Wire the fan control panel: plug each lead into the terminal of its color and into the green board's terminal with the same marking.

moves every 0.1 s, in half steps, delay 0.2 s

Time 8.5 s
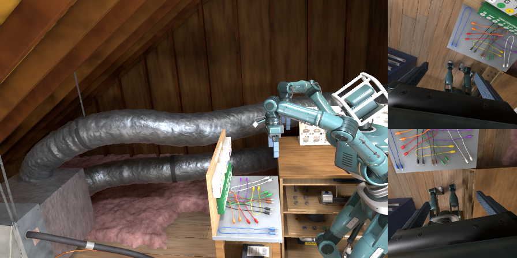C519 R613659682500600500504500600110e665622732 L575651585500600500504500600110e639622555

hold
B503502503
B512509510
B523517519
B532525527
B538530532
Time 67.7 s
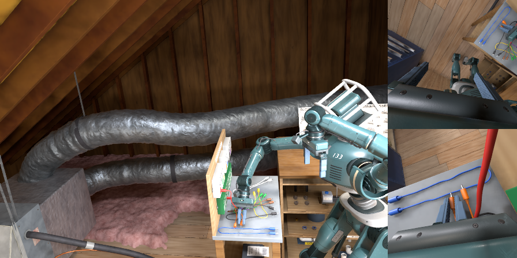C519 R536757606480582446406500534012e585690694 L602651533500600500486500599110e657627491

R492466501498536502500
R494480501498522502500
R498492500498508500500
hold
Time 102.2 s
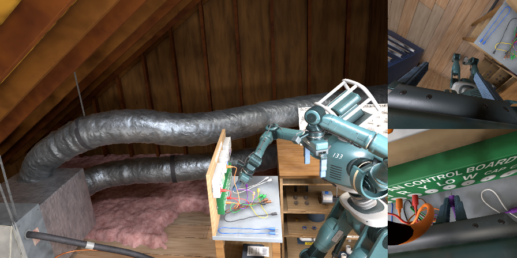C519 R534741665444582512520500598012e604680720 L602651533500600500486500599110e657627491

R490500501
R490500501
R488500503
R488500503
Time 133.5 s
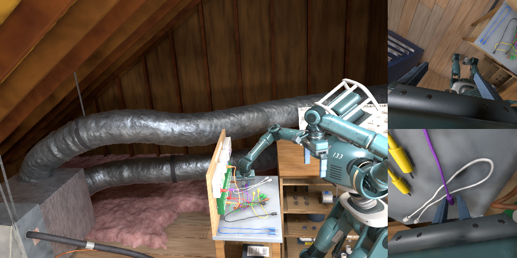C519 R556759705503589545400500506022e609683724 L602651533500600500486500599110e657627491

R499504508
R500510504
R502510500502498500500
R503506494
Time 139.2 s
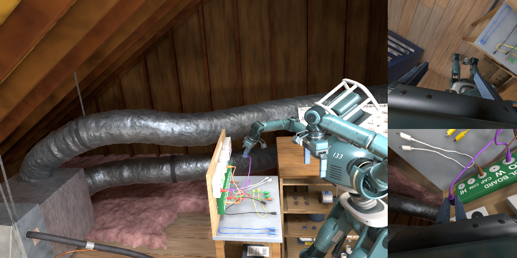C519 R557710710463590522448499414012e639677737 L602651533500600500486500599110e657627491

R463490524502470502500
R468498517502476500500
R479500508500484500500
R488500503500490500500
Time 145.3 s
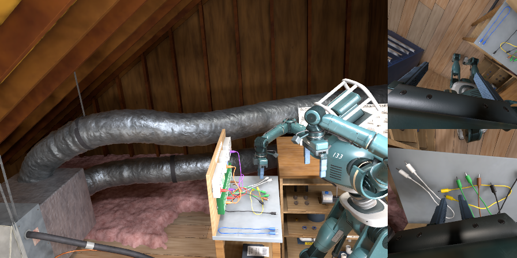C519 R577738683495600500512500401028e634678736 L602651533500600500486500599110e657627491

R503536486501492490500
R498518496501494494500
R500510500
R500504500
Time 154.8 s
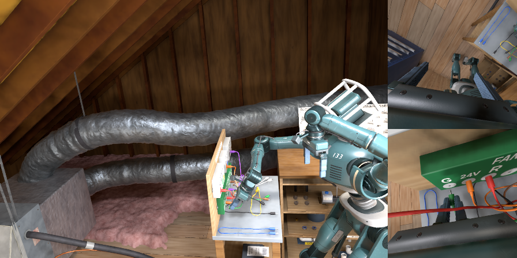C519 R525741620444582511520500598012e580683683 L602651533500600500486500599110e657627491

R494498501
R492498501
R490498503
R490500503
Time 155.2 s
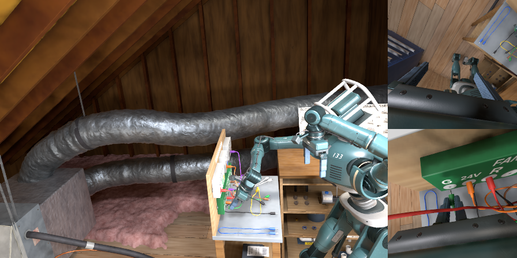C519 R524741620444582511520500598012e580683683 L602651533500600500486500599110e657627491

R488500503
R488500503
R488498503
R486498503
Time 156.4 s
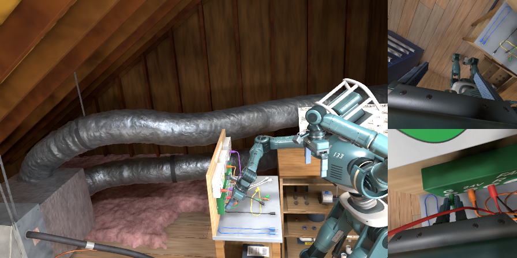C519 R520741621446583511520499598013e580682682 L603651533499600500486500599110e657626491

R461500508
R496504500500500500500
hold
hold
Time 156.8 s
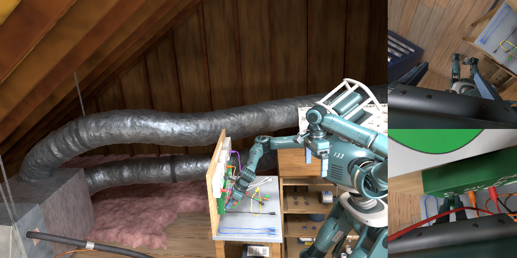C519 R519741621447584512520499598013e579682681 L603651533499600500486500599110e657626491

hold
hold
hold
R502504498
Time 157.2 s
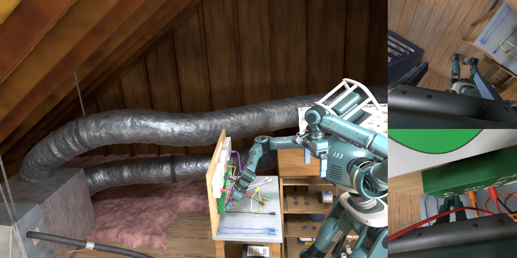C519 R519741621447584512520499598012e579683682 L602651533500600500486500599110e657626491

R504504498
hold
hold
R500500500500500500500
hold
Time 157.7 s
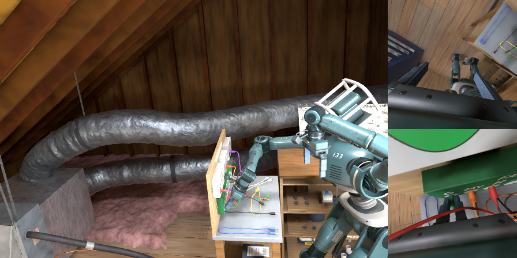C519 R519741621446584512520499598012e580683682 L602651533500600500486500599110e657626491

hold
hold
R500500500500500500513
hold
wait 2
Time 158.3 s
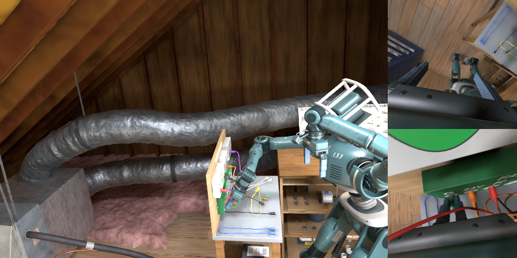C519 R519741621446583512520499598014e580683682 L602651533500600500486500599110e657626491

R500500500500500500503
R506496499500502498500
R514492497500506498500
R526480497498512496500
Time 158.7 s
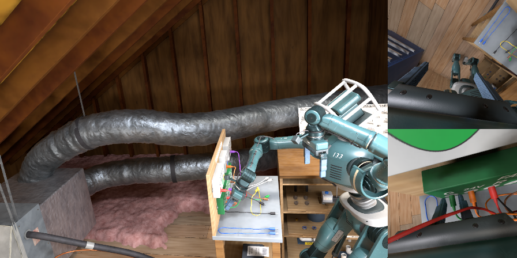C519 R519741621446583512520499598028e580683682 L602651533500600500486500599110e657626491

R538468498498518496500
R552462505498526496500
R561464512499532494500
R564468521497536494500e501482508
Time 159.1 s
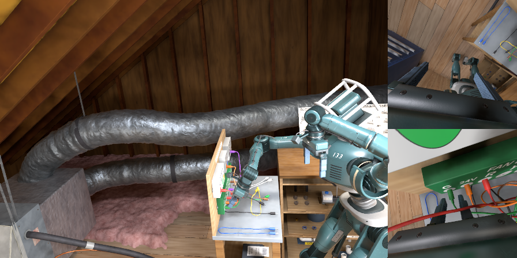C519 R525737621449585516528499596028e579681681 L602651533500600500486500599110e657626491

R567476529497538494500
R566482537497538494500
R562486543497536494500e509490527 Le500498500
R559492550497536494500e513476533
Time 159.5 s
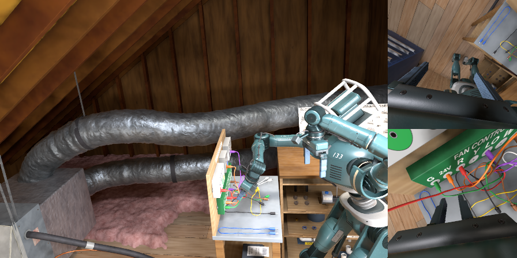C519 R539730625458587526552500585028e580678683 L602651533500600500486500599110e657627491

R555496554497538494500e516466540
R552502558495538493500e520474542
R548506561495538493500e523494549
R543510565494538495500e527506551
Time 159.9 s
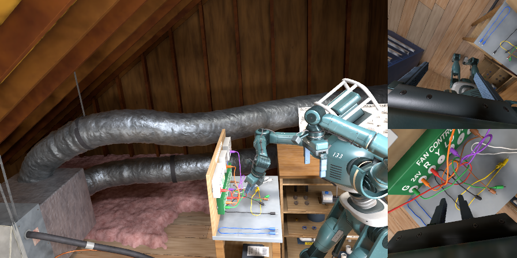C519 R552727636469589533573500568028e582673690 L602651533500600500486500599110e657626491

R537514566494536495500
R533516568494536495500
R531520570494536497500
R527524569494536497500
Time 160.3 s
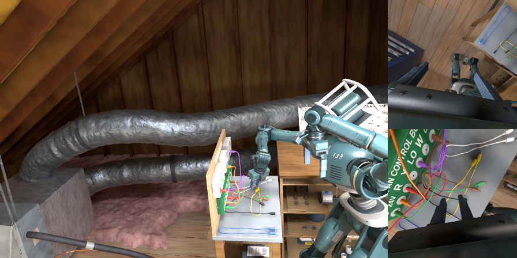C519 R562729649482592535589500545028e589674702 L602651533500600500486500599110e657627491

R523526569494536497500
R519530568494536499500
R515536570494538499500
R509540567492536499500e550506541
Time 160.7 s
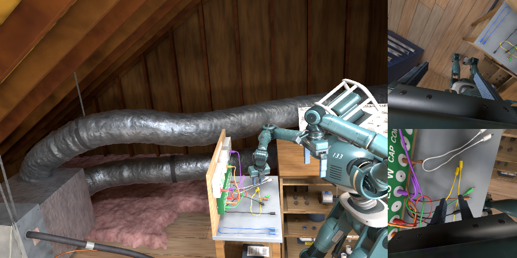C519 R568734664493594534598500519028e598677715 L602651533500600500486500599110e657627491

R505544563492536499500
R503546551494536501500
R500548538494536501500
R498536522496528502500
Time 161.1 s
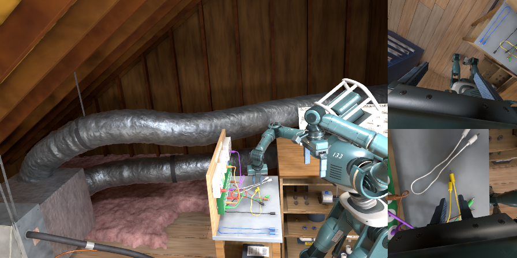C519 R570743679503596529600500491028e609679724 L602651533500600500486500599110e657626491

R499522510496520502500
R500512502498512502500
R500506500500506500500
R500502500500502500500
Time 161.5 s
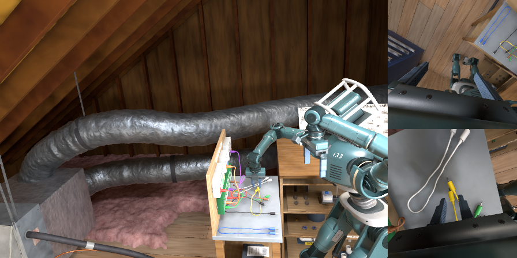C519 R570751684508597525595500470028e613681726 L602651533500600500486500599110e657626491

hold
hold
hold
hold
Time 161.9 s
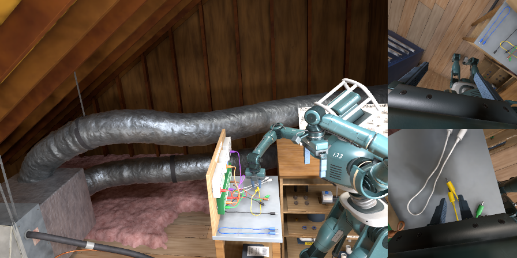C519 R570752684508597524594500467028e613682727 L602651533500600500486500599110e657626491

R498508504498488500491
R497516508498478500500
R497522508498484500500
R498524502
R500522500
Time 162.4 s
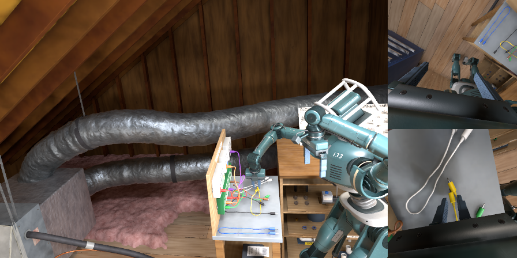C519 R570753685507597524597500475019e614682727 L602651533500600500486500599110e657626491

R500516500
R500510500
R500506500
hold
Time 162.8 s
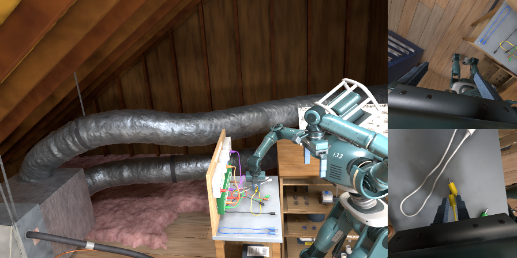C519 R570758686506597523597499477019e613683727 L602651533500600500486500599110e657626491

hold
R500500500500500500481
hold
hold
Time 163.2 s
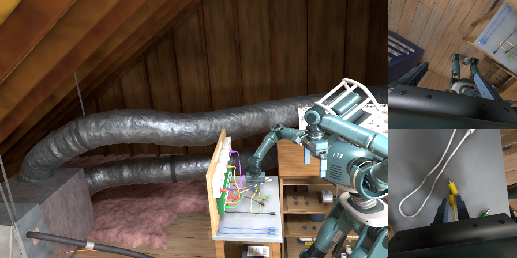C519 R570759686506597523597500477019e613684727 L602651533500600500486500599110e657626491

hold
hold
hold
R500488500502498500500
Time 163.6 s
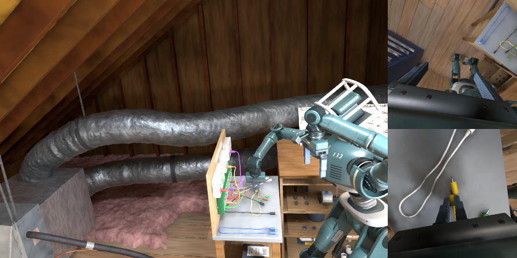C519 R570759686506597523597500477013e613684727 L602651533500600500486500599110e657626491

R500474500502494500500
R496464502504480500500
R494460501506468499500
R492460501508464499500
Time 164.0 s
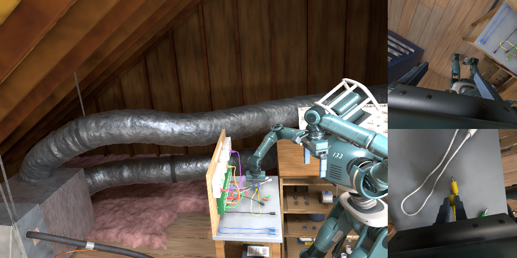C519 R570756686505597524598500479013e614683727 L602651533500600500486500599110e657626491

R492466501508466501500
R496480502506478501500
hold
hold
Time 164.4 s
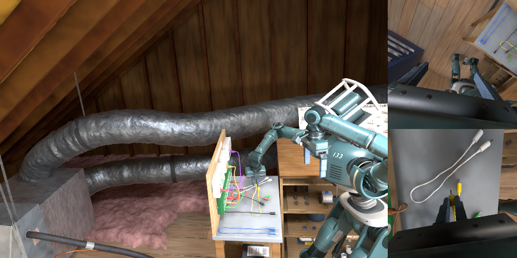C519 R568748686499596530600500504013e614681727 L602651533500600500486500599110e657626491

hold
R501494490502492500500
R504484480504482500500
R502470464506474501500
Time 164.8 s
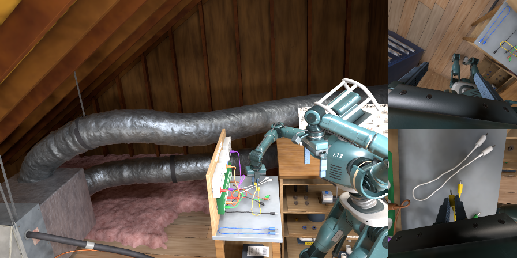C519 R568747686498595531600500508013e614681727 L602651533500600500486500599110e657626491

R497462451508468501500
R490464445508464503500
R484468444508464503500
R478470445508464503500
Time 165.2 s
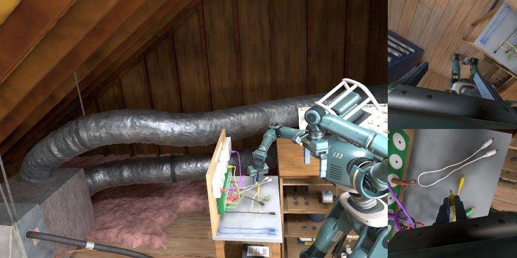C519 R568740677490593534596500529013e610680724 L602651533500600500486500599110e657626491

R469474447508464503500
R461480450506462505500e462486464
R455482453505462507500e469484467
R450486457505464507500
